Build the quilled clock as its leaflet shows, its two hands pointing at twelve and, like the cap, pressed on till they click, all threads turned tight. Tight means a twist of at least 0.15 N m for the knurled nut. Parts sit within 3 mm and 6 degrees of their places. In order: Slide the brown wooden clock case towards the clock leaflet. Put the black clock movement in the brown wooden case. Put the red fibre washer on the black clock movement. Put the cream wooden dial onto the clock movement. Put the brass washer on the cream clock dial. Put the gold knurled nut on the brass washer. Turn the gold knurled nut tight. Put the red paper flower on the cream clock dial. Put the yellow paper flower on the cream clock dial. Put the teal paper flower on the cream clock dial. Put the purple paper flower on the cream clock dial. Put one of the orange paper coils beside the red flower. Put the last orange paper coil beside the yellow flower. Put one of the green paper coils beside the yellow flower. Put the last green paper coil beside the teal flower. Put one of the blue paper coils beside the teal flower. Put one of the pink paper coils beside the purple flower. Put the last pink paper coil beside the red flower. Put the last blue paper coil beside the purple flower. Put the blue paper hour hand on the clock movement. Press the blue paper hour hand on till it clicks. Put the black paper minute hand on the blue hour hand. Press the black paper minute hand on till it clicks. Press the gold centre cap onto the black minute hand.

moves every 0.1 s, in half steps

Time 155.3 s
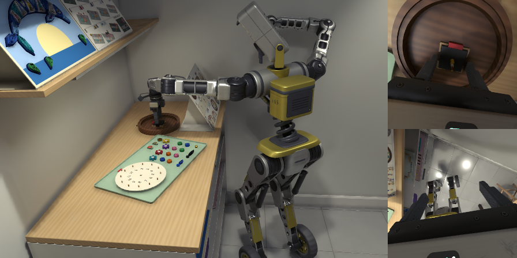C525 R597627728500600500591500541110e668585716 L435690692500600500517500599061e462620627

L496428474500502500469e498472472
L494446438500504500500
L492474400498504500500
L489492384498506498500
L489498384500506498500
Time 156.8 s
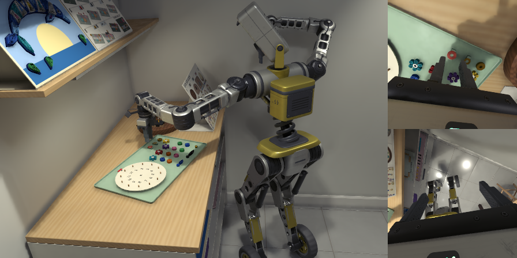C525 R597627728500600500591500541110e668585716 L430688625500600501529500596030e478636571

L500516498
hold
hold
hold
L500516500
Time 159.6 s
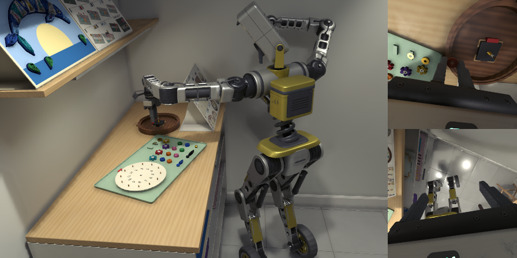C525 R597627728500600500591500541110e668585716 L433680670500600499530500595023e462619605

L508500600
L507506582
L505508566
L503514542
L501518520
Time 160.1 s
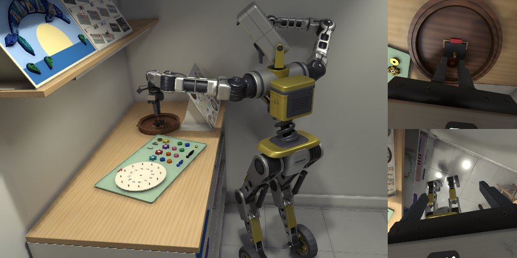C525 R597627728500600500591500541110e668585716 L435682691500600500530500595023e463616626

L501512508
L500504502
hold
hold
hold
L500504500
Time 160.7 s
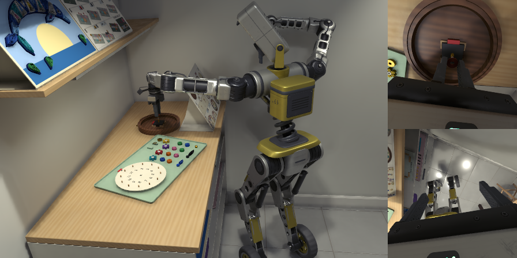C525 R597627728500600500591500541110e668585716 L435683692500600500530500595023e463616627

L500508500
L500514500
L500522500
L500526500
L500528500
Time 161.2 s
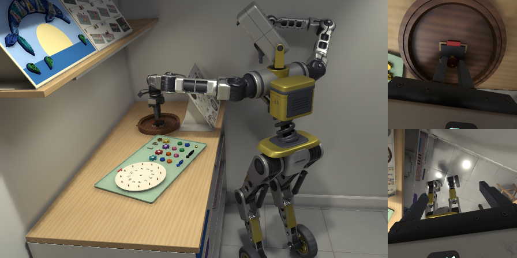C525 R597627728500600500591500541110e668585716 L435688692500600500530500595023e463618627

L500530498
L500528498
L498518500
L498510502
L500504500
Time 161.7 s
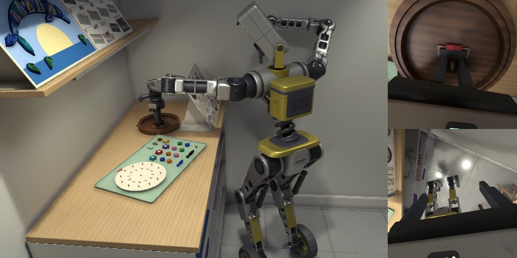C525 R598627728500600500591500541110e668585716 L435694692500600500530500595023e463620628

L500502500
hold
hold
L500500500500500500506
hold
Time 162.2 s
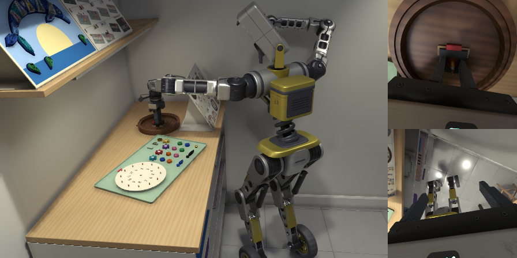C525 R597627728500600500591500541110e668585716 L435694692500600500530500595029e463620628

hold
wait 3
L500476500
L499448496
L497434478500498500500
L490434451500496500540
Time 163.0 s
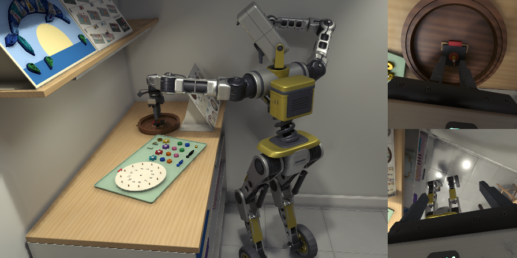C525 R598627728500600500591500541110e668585716 L435685690500600500529500596029e462617624

L482456416500494500540
L476482388500492500540
L474496377498490498539
L474498377498492498500
L474500377500492500500
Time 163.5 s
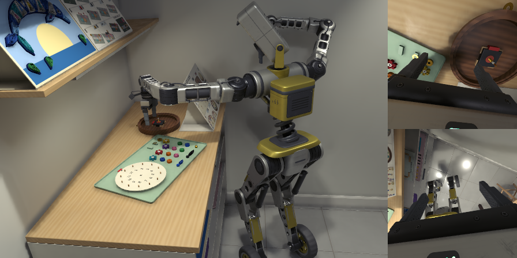C525 R597627728500600500591500541110e668585716 L428678661500600500522500597100e464622598

L476502374500492500500
L476500374498492500500
L474500377498490498500e534544436
L474500377500490498500e536546444
L474502377500492500500e536538450
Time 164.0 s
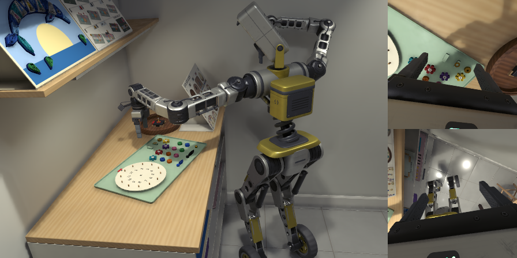C525 R597627728500600500591500541110e668585716 L422678626500600501514499599100e473634577

L474502375498492500500e534528458
L474500377498490500500
L474500377498490500500e525498468
L472500377498492500500e520490474
L472500377498492500500e516494483
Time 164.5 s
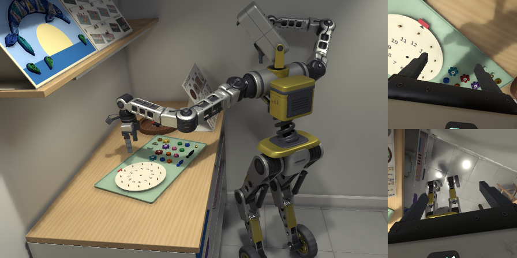C525 R598627728500600500591500541110e668585716 L415678592500600500505500600100e481637567

L472504379500492500500e507494493
L476514388500492500500e502490498
L479524404498492502500e494492503
L482536428e493498507
L486544454498496500500e488504514
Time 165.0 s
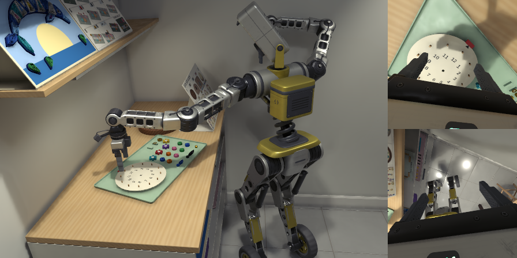C525 R598627728500600500591500541110e668585716 L410684563500600501499499600100e481636567

L490540477498496500500
L494532491
L497518496
hold
hold
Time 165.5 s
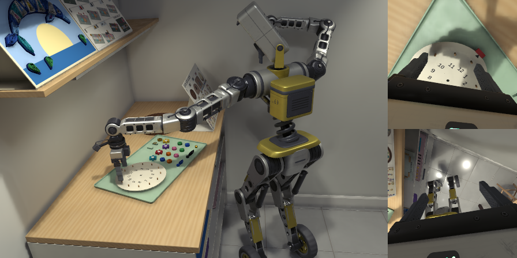C525 R597627728500600500591500541110e668585716 L408691560500600500497500600100e480637568

hold
L498512502
L497524505500498500500
L497526505
L498520502
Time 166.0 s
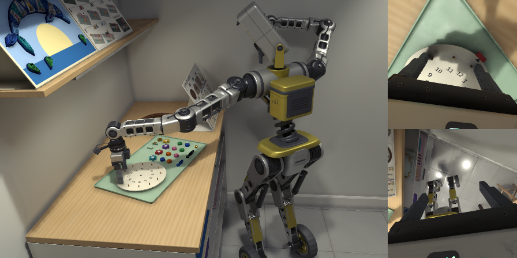C525 R597627728500600500591500541110e668585716 L408695561500600500496500600100e479638569

L500510502
hold
hold
L500500498500500500482
hold
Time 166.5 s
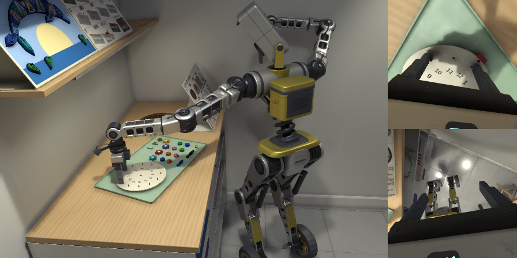C525 R597627728500600500591500541110e668585716 L408696561500600500496500600090e479638569

L500500500
hold
hold
L500500500500500500492
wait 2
L500478500
L500454502
L502436514500498500500
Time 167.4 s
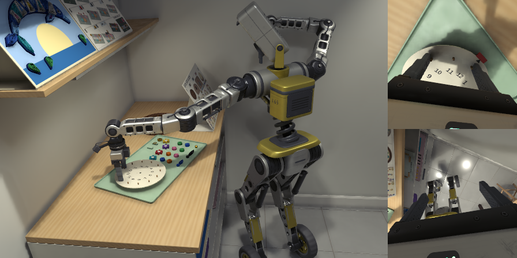C525 R597627728500600500591500541110e668585716 L408691561500600500496500600090e480636568

L503430532500496500500
L506442562500494500500e501494496
L508460588500492498500e499504504
L508478602500492498500e492506511
L509490608500494500500e486502514
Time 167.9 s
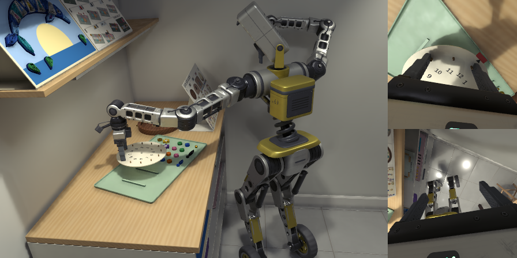C525 R597627728500600500591500541110e668585716 L409678579500600499490500599090e480635568

L510496610502494500500e483498519
L510500610502492498500e480494526
L510500610502492498500
L509500608500494500500
L509500608500494500500
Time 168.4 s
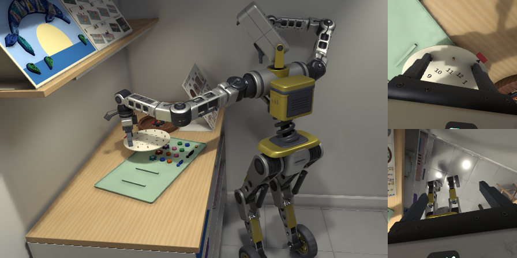C525 R597627728500600500591500541110e668585716 L412677609500600499483501599090e474633575

L509500608502492500500
L509500608502492500500
L509500606500494500500
L509498606500494500500
L509498608502492500500
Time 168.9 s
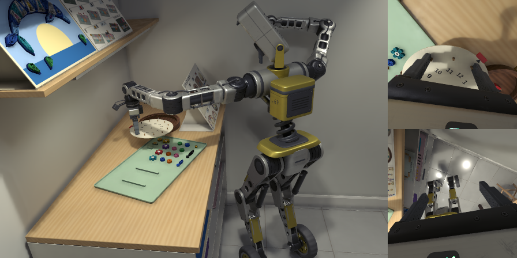C525 R597627728500600500591500541110e668585716 L414677639499600499476501597090e466625590

L509500608502492500500
L509500606500494500500
L509498604500494500500e488474587
L508498600502494500500e494476586
L506498590502494500500e499486581
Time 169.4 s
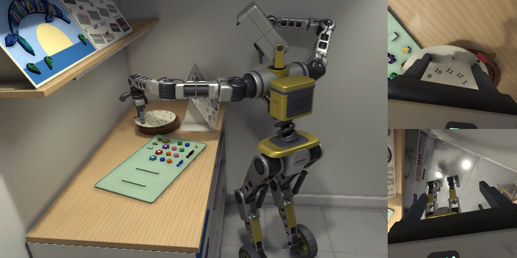C525 R597627728500600500591500541110e668585716 L416677669500600500469500595090e462618613

L506502578500494500500e504492574
L505504566
L504508552500498500500
L503514532
L503516516502498500500
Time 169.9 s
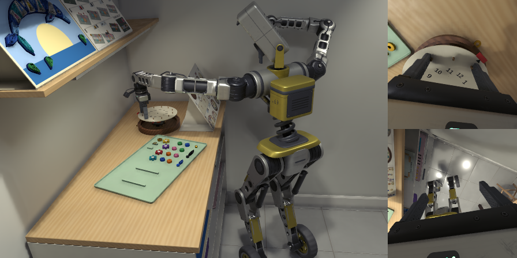C525 R597627728500600500591500541110e668585716 L417680685500600499466501594090e463618630

hold
L500502500
hold
L500500500
L500500500
L500508500498500502500
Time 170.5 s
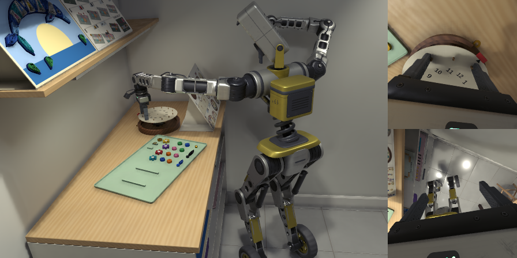C525 R597627728500600500591500541110e668585716 L417681686500600500465500594090e463618630

L500516500
L500522500499500504500
L500524500499500504500
L500522500499500504500
L500516500499500504500
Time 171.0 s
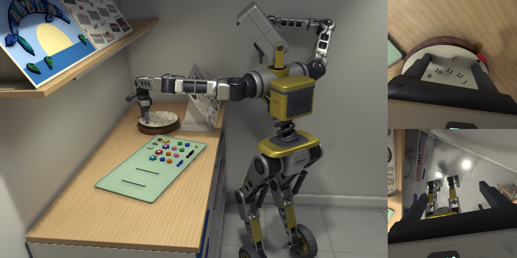C525 R597627728500600500591500541110e668585716 L417687686495600498465500594090e463620630

L500508498
hold
hold
hold
L500504500
L500508500
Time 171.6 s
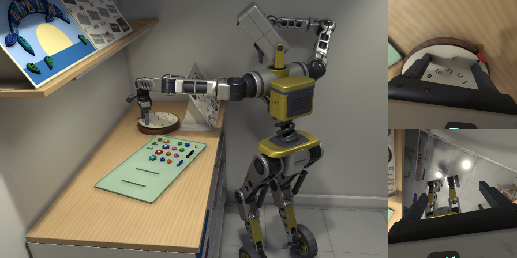C525 R597627728500600500591500541110e668585716 L417689685495600498465500594090e463621630

L502506502
L505502503
L504504501
L504508501
L502510502501500496500
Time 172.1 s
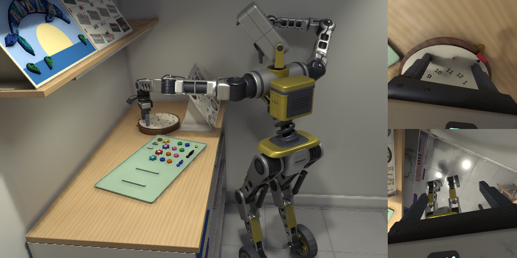C525 R597627728500600500591500541110e668585716 L418690686495600498465500594090e463621630

L502510502503500493500
L502508502503500493500
L502506500501500496500
L500506500501500496500
hold
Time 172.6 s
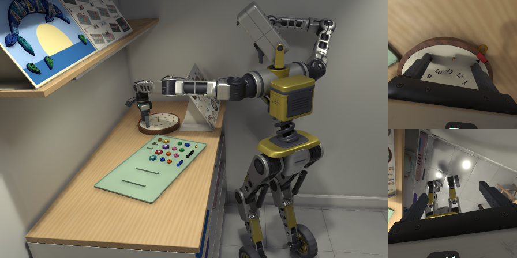C525 R597627728500600500591500541110e668585716 L418693686500600500465500594090e463623631

L500502500
hold
hold
L500502500500500500510
L500502500500500500507
hold
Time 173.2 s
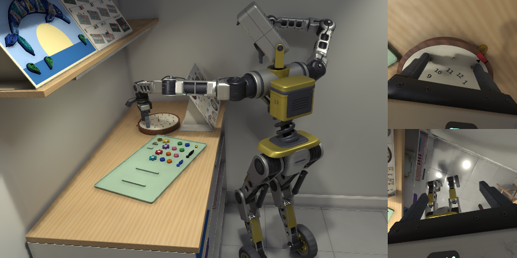C525 R598627728500600500591500541110e668585716 L418693686500600500465500594097e463623631

hold
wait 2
L500480500
L500456498500502500500
L504440485500508500500
L511440466500516500460
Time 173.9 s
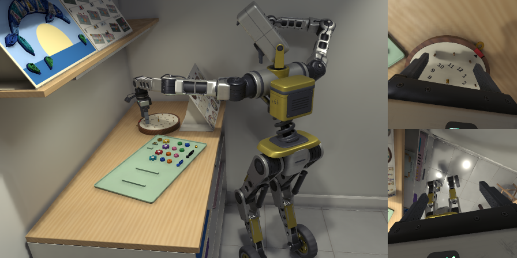C525 R598627728500600500591500541110e668585716 L418684684500600500468500595097e463620628

L522458434500528500460
L531480406500538498460
L535494393500542498464
L535498393500542500500
L536502395500540500500
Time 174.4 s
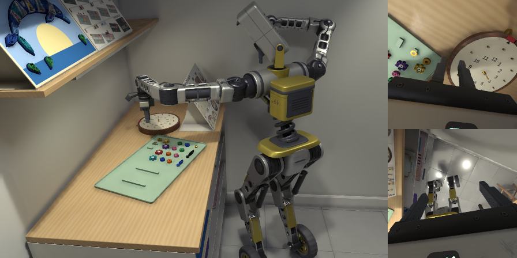C525 R597627728500600500591500541110e668585716 L426678660499600501501499600026e464622598

L534508397498540498500
L530518408498536498500e538542419
L524526423500532498500
L518534447500528498500
L512540464498522500500
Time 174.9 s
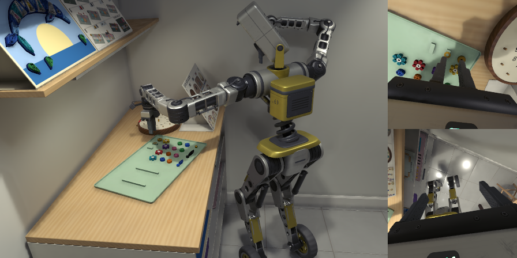C525 R597627728500600500591500541110e668585716 L434684638500600500534500594026e473632577

L507536481500516500500
L502528489500510498500
L500516498
L500504500500502500500
L500500500
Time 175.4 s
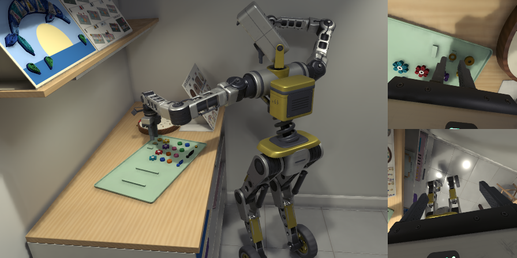C525 R597627728500600500591500541110e668585716 L435690635500600500542500591026e474633575

hold
L500504500
L500518502
L500532502
L500532500
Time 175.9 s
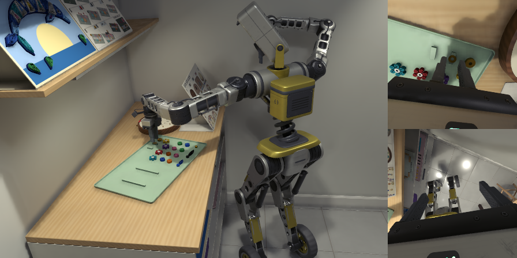C525 R597627728500600500591500541110e668585716 L435694635500600500542500591026e474632575

L500526500
L502514500
L500504500
hold
L500500500500500500491
